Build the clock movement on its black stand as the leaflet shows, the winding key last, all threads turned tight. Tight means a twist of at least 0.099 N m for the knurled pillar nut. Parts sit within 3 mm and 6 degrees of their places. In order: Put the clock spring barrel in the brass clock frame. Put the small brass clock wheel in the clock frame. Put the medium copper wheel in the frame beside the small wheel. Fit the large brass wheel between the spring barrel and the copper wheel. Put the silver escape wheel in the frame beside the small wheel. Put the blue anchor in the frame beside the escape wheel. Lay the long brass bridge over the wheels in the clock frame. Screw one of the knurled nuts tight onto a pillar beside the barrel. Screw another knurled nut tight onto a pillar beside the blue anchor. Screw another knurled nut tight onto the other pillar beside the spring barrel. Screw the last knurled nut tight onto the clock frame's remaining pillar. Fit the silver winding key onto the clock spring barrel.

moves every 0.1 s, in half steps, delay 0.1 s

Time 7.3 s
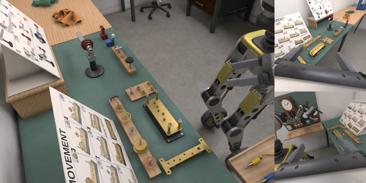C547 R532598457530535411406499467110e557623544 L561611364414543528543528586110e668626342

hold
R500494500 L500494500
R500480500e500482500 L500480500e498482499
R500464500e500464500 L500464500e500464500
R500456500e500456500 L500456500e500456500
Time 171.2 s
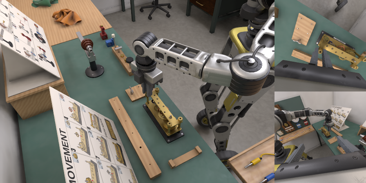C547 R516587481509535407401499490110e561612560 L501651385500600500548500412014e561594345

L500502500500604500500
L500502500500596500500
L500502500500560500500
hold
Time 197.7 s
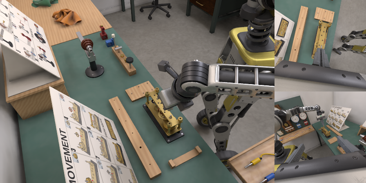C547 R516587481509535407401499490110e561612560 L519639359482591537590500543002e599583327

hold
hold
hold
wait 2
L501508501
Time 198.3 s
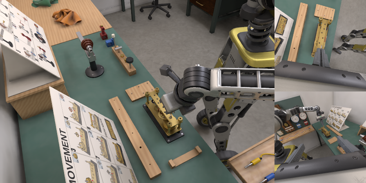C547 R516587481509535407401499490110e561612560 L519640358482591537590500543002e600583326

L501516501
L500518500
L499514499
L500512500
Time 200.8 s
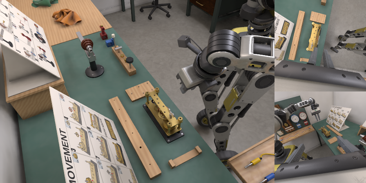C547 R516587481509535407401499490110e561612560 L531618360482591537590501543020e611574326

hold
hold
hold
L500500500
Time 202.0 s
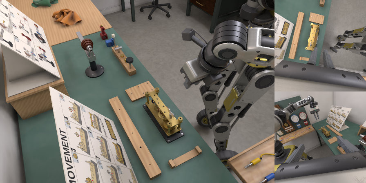C547 R516587481509535407401499490110e561612560 L532615360482591537590500543020e613573326

done
